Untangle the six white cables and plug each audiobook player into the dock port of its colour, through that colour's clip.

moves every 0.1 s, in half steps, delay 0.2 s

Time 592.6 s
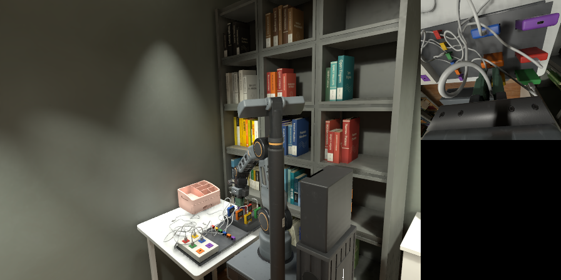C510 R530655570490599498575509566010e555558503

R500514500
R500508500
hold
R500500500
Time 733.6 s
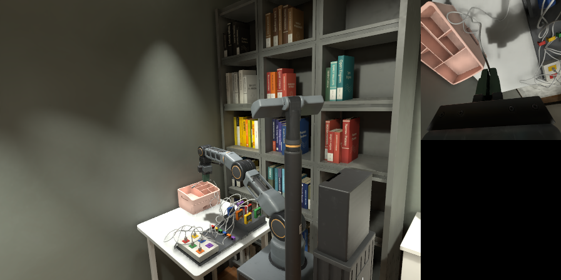C510 R481631606496600507535508407003e532592534

R446578446495480496500
R446574444498480499500
R445572442500480500500
R446568440500478500500
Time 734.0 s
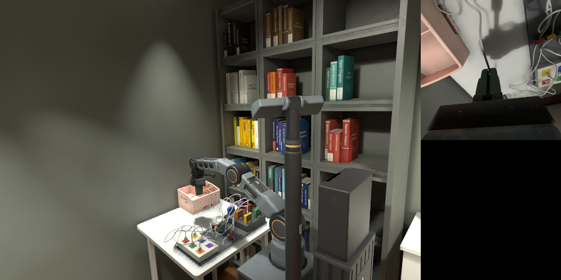C510 R470648595500600500548500412003e525595531

R451566444500478500500
R459564450499482502500
R476560467499488502500
R492554485
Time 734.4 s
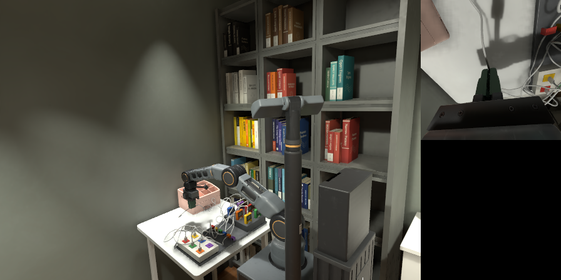C510 R459663583501600500561500421003e520595527

R501548498
R506548501
R508550502
R508550502
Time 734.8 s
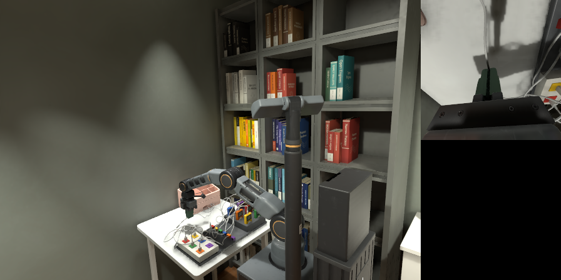C510 R456674579500600500565500424003e517598526

R505550503
R505546503
R504528502
hold
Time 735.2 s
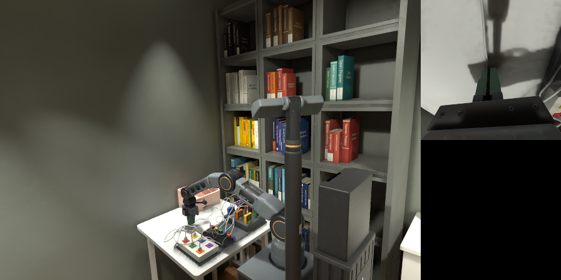C510 R458685579500600500565500424003e516602527

hold
hold
hold
R500500500500500500523
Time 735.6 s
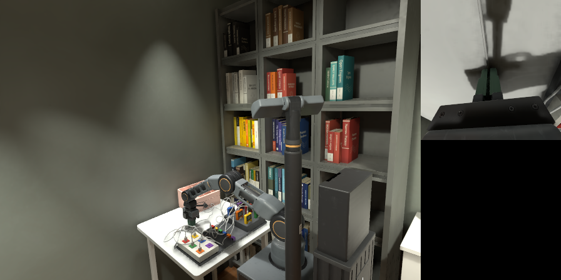C510 R458688579500600500565500424003e516603528

hold
hold
hold
hold
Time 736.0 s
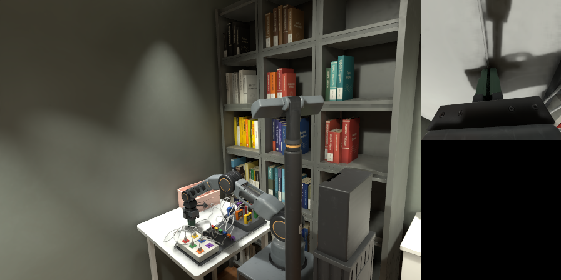C510 R458688579500600500565500424003e516603528

hold
hold
hold
R500484500
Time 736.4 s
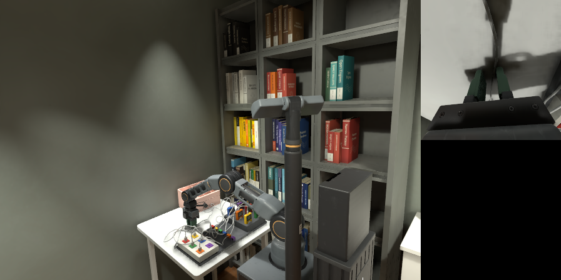C510 R458688579500600500565500424026e516603528

R500456500
R500434500
R500428500
R500428500
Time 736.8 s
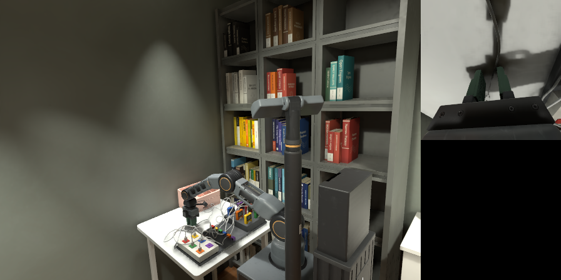C510 R458685579500600500565500424026e516601528

R500426500
R500444500
R500472500
hold
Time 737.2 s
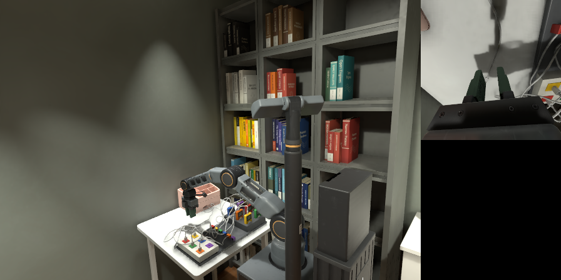C510 R458669579500600500565500424026e519595525

hold
hold
hold
hold
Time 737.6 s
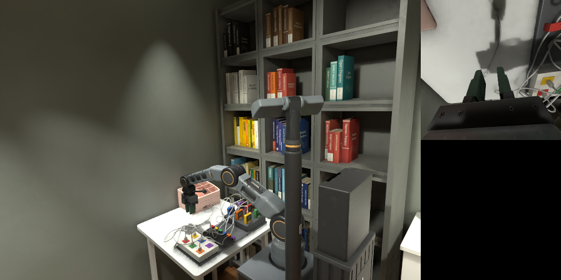C510 R458666579500600500565500424026e519594525

hold
hold
hold
R495504497500506500500
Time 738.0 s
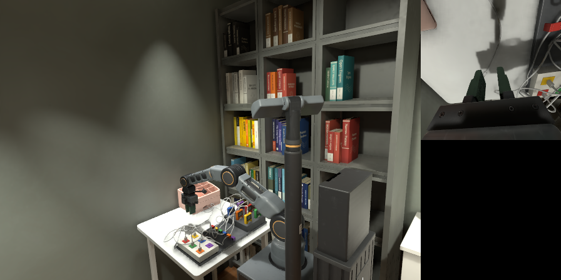C510 R458666579500600500565500424026e519594525

R469518490500530500500
R444534483500558500500
R440550483500578500500
R453558487500584500500
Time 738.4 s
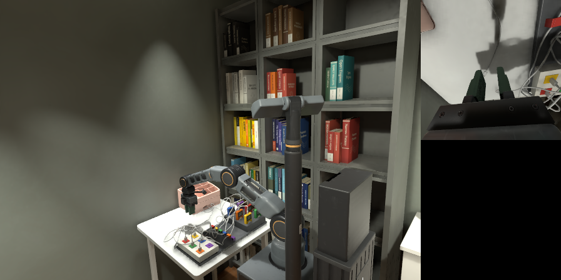C510 R456667579500600500558500419026e518596525

R468556492500566500500
R481546493500542500500
R493524497502520501500
hold
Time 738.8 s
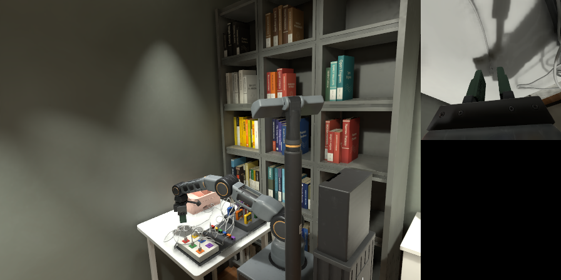C510 R446678576500600500509499400026e511608525

hold
hold
hold
R498518504500498500500
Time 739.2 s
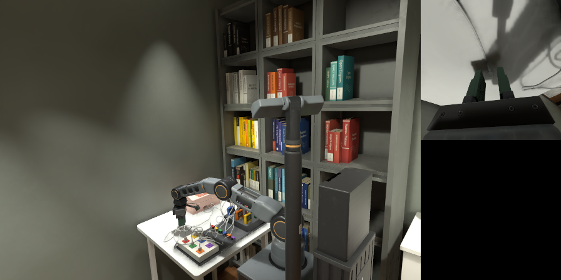C510 R445681575500600500500500400026e510610525

R498538508500496500500
R499542506
R501530503
R500514500
R500506500
